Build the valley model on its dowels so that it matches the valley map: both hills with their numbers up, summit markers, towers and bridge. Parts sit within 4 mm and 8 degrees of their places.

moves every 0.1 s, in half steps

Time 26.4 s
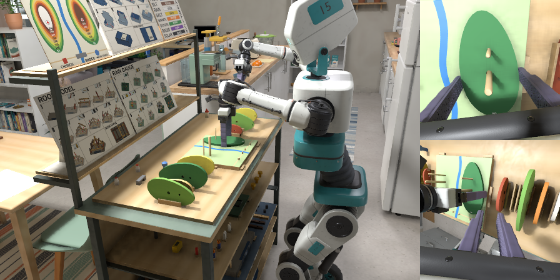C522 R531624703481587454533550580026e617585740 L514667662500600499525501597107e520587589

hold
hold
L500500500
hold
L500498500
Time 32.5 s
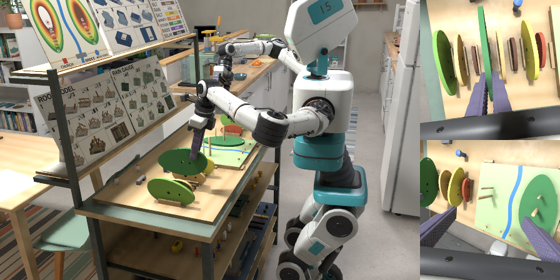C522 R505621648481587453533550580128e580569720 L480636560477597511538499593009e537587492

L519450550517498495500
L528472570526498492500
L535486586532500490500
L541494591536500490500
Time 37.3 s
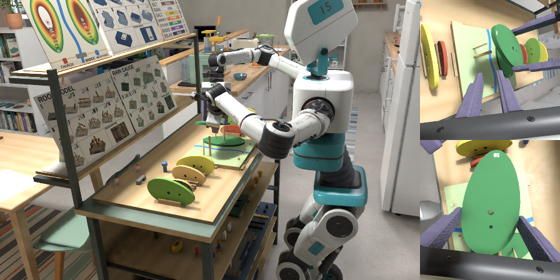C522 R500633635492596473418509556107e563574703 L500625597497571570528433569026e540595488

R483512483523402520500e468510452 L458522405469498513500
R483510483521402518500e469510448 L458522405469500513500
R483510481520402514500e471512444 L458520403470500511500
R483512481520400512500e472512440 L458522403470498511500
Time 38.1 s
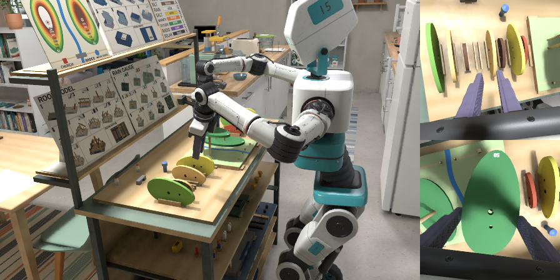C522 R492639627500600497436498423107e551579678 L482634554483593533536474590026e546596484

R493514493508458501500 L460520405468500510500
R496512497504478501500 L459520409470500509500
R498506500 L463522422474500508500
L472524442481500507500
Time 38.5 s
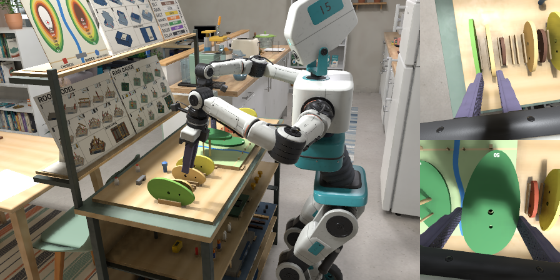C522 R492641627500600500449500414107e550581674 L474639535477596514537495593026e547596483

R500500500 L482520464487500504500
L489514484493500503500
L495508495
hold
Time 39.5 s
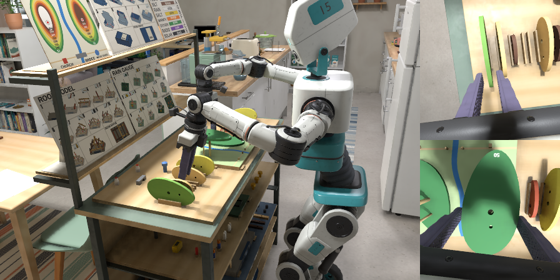C522 R491643627500600500448499414107e550582674 L472642532475596510537500593026e547597483

R500522502 L494512499498500498500
R500530500 L492522501
R500540500 L491530503
R500554500 L491534503
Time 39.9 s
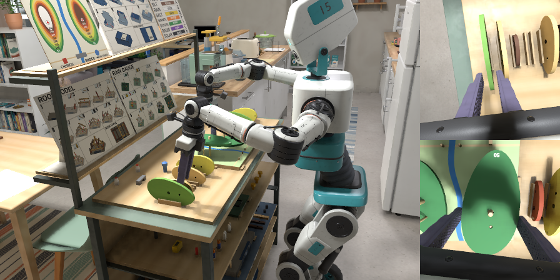C522 R491650627500600500448500414107e549585676 L470646532477597509537500593026e546598484

R500562500 L491534503
R500564500e494524501 L491528503
R500556500500498500500 L493524503
R500536498 L496518501
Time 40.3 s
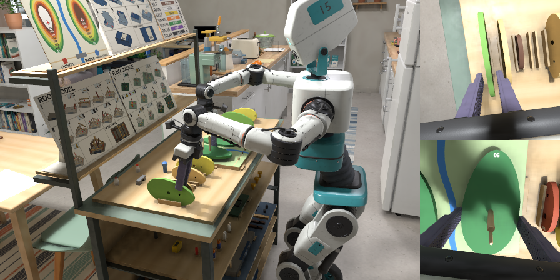C522 R491664627500600500449500414107e548591676 L469653533476597509537500593026e546598484

R500520500500500500500 L498510500
L500504500
R500502500
hold
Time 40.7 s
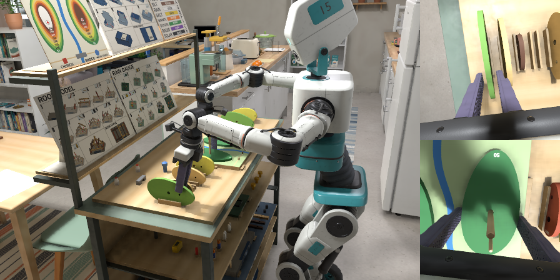C522 R491666627500600500449500414107e548593676 L468655533476597509537500593026e546599484

R500502500500500500514 L500498500500500500474
hold
hold
hold
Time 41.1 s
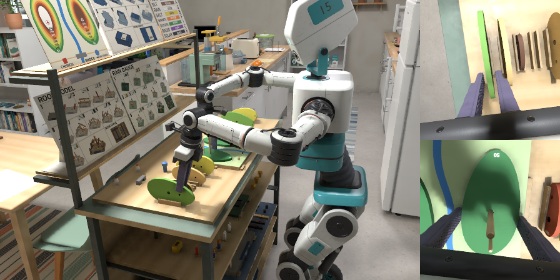C522 R491666627500600500449500414116e547593676 L469654533476597509537500593011e546599484

hold
hold
R500496500
R502486502498500502500 L500492500
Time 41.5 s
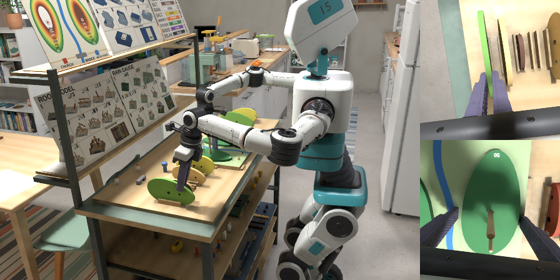C522 R492666627500600500449500414121e548593676 L469654533477597509537500593009e546599484

R503474505496500501500 L500482500
R510452514491496504500 L500462502504500501500
R516432525484494507500 L500444502506500499500
R522418534476494510500e534470593 L501428504513500496500
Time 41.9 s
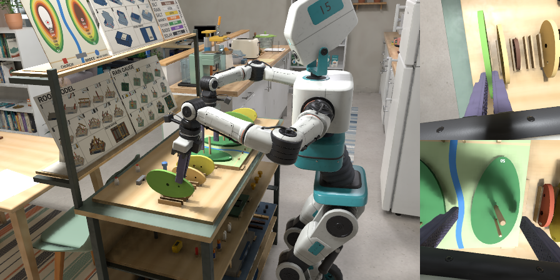C522 R494654631495599490452489413121e551588686 L468645533477596513537496593009e545597484

R527414541472492511500e548472604 L504420511517500495500
R528412546471490513500e557482604 L513430531521500494500
R530412546469490513504e558494594 L521450553521500494500
R528414546469490513500e560498582 L530472572521500494500
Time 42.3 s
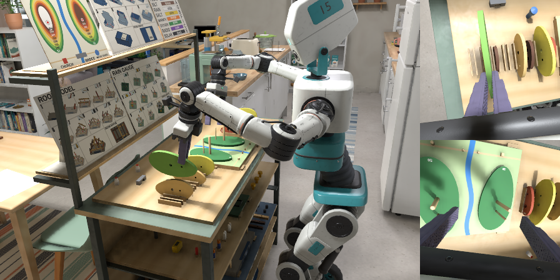C522 R500634641486594468460465415121e563584710 L472631542482594528537480591009e544595485

R527420543474490512500 L537486588524498492500
R521436532480494509500 L540494595524498492500e500498500
R515456521485496505500 L542496597524500492500e500498500
R508478512491496503500 L542494595526500492500e498500502
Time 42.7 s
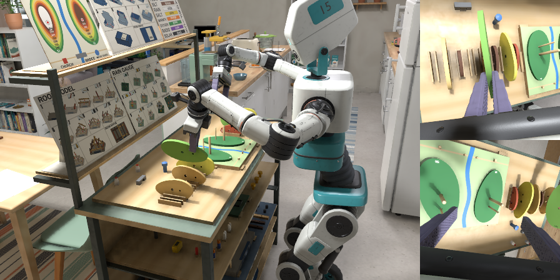C522 R505621647481587454467450420125e574585721 L481629563487589544534462586009e543594486

R503494505 L540494597526500490500e493500505
R500498500500500500500 L540496597524502490500e491498506
L542496597524502492500
R500500500 L542494597524500492500
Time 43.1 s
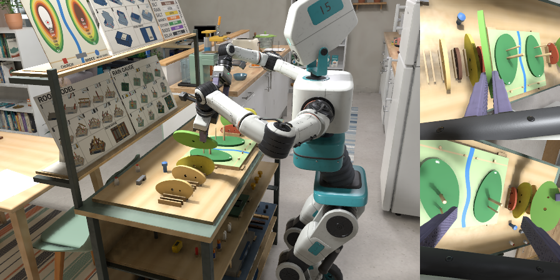C522 R505621648481586453468450420125e574585722 L490628584493580560531445577009e541594487

L542494597524500490500
L540494597524500490500
L540494597524500490500
L542494597524502490500e473496524
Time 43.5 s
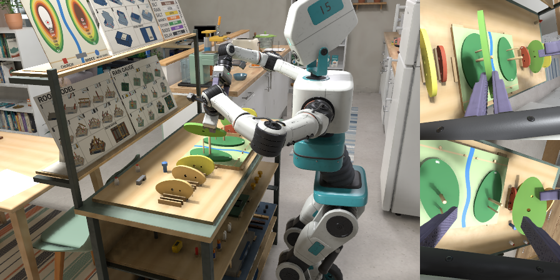C522 R505621648482587453468450420125e574585722 L499627606499569573526430566009e536595491

L540494597522502490500e471492525
L540494597522502490500
L540496595522502490500
L536496584522500492500
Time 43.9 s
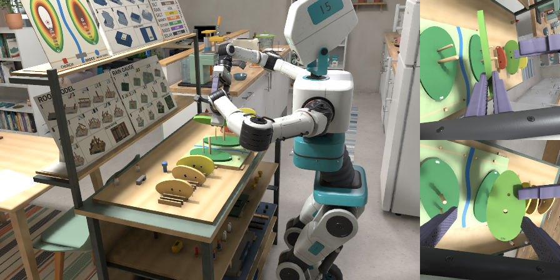C522 R505621648482587453468450420125e574585722 L508626627505556583521418554009e528594499

L530496570519500493500
L520498548513500496500
L510498526507500497500
L504498511
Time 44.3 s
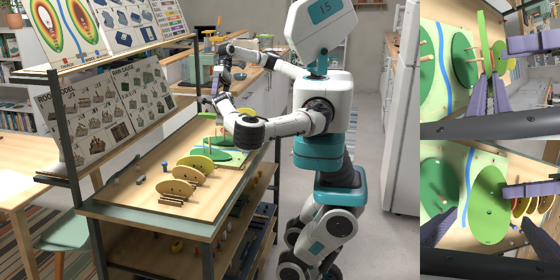C522 R505621648482587453468450420125e574585722 L512625636507549587518414547009e524595504

R500500500
hold
hold
R494506499501494504500
R491514496503486507500
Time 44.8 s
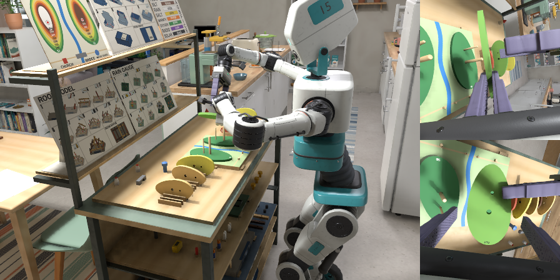C522 R504622647481587453472450418125e574585722 L512625636507549587518414547009e523595504

R487524494503484507500
R485528491503484509500
R488526490501490506500
R494520489500498502460
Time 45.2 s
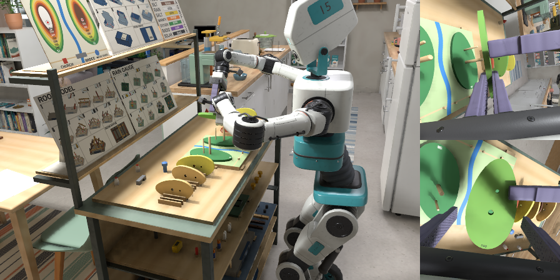C522 R501627645482586453482450415125e572589721 L512625636507549587518414547009e523595504

R499512494500500500460
R500504498500500500460
hold
R500498500500500500460
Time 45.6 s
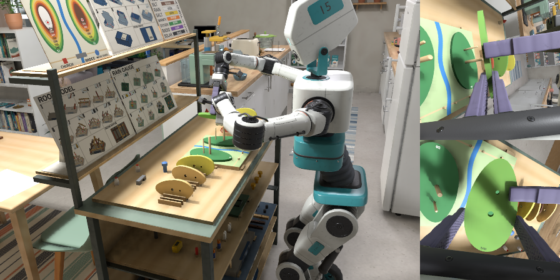C522 R501628645482586453482450415096e571590721 L512625636507549587518414547009e523595504

R500498502500500500490
R500500500500500500490 L500500500500500500516
R500500500500500500490
hold
hold
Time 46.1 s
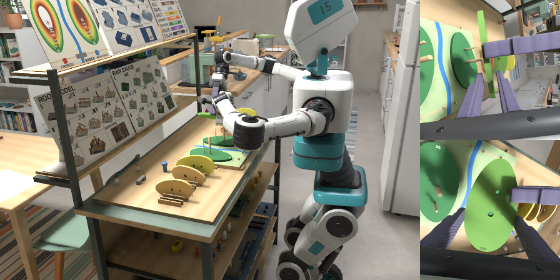C522 R501628645482586453482450415096e571590720 L512625636507549587518414547025e523595504

L500500498
L498494487
R500498500500502500500 L496488477498502500500
R502500502499512494500 L491486462494504501500e515494484
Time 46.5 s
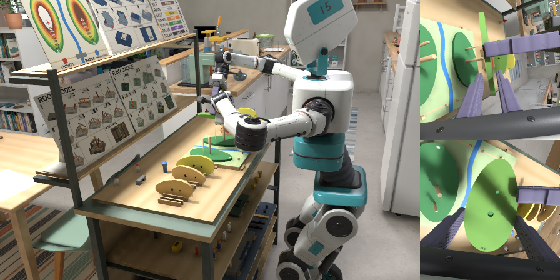C522 R501628645482586453480450416096e571590720 L512624633508550586519414548025e525595502

R503504507501526486500 L480486452486504501500e515484484
R508508512500550476500 L470492452477506502500
R511512516500570465500e508472499 L465500455469510503500
R511514520499582459500e505468495 L463506459465512502500
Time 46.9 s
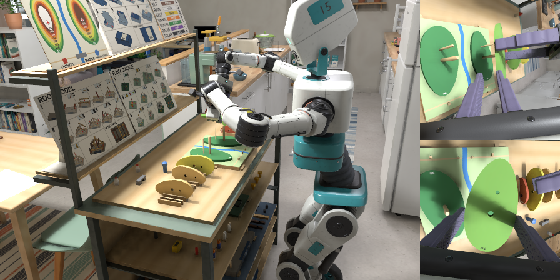C522 R503631648482590461436459435096e572586720 L505623622512565575523425562025e526591502

R513514519498590457500e501472492 L460506460465512502500
R515514519500592457500e502472490 L458508460465512502500
R515514519501594462500e502472490 L460506460465512502500
R513514521502596466500e502472490 L468506466471510501500
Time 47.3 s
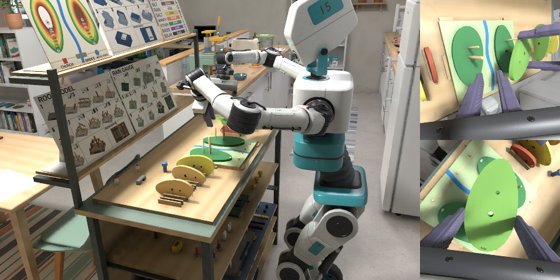C522 R506634652486595472401485497096e573579719 L496624613517582554530443576025e521585511

R515514521502598468500e500472488 L476504475478508500500
R515514519504598468500e501472486 L484504485486504501500
R515514519505598470500e499472484 L493502495
R513512519506600477500e499474484
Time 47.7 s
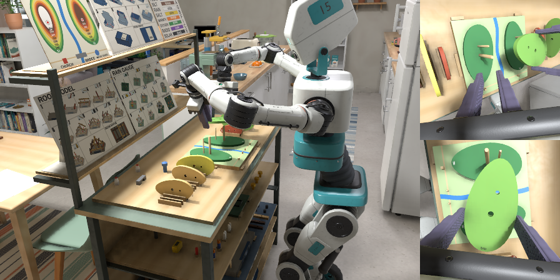C522 R509637657492598484426505567096e573573716 L493624610519586547533450580025e519582516

R513512521507600481500e501474484
R515514521509600483500e501472482 L500500500
R515516519509600483500e498472477
R511518516508588487500
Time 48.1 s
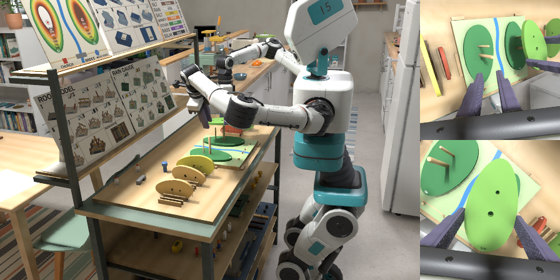C522 R512641661497600496494504600096e573567711 L493624610518586547533450580025e519583516

R508518514508570491500
R506516509505544495500
R503512505503522496500
R502506500
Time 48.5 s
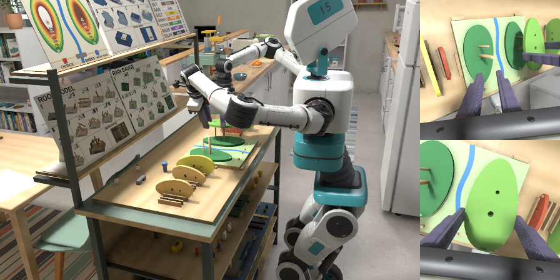C522 R513644663500600500523500597096e572566709 L493624610518586547533450580025e519583516

R500502500500502500500
R500500500
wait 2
R500500500
R500504500
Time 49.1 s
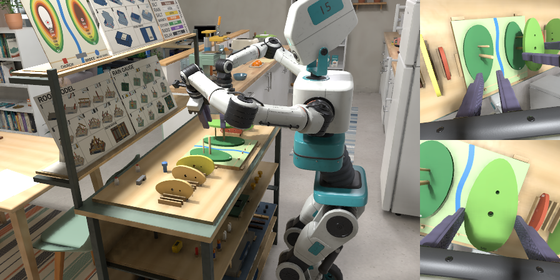C522 R513644663500600500524500597096e572566709 L493624610518586547533450580025e519583516

R500510500
R500516498
R500522498
R500526500
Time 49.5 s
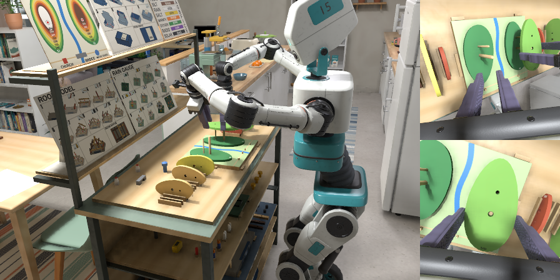C522 R513648662500600500524500597096e571568710 L493624610518586547533450580025e519583516

R500538500e492508499
R500548500
R500556500
R500556500
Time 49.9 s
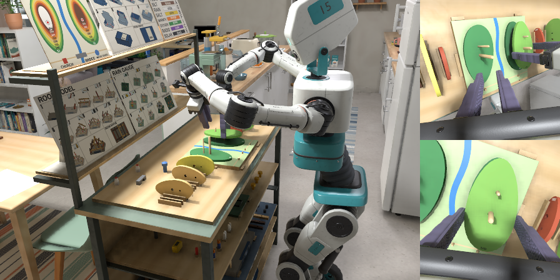C522 R513658663500600500524500597096e569571710 L493624610518586547533450580025e519582516

R500540500
R500520500500500500514
hold
R500502500
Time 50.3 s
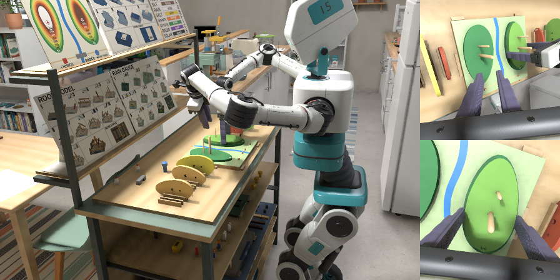C522 R513664663500600500524500597096e567574710 L493624610518586547533450580025e519582516

hold
hold
hold
R500498500 L500500502498500500540
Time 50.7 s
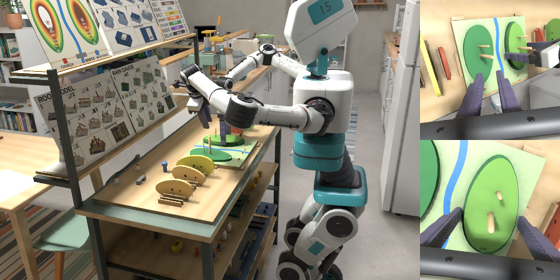C522 R513664663500600500524500597110e567574710 L493624610518587547533450580025e519582516

R500488500 L504498513498500500540
R502474502 L509498530500500500540
R510458514501502504500e523472508 L514494555500500500540
R519450528503504507500 L521492575500500500540
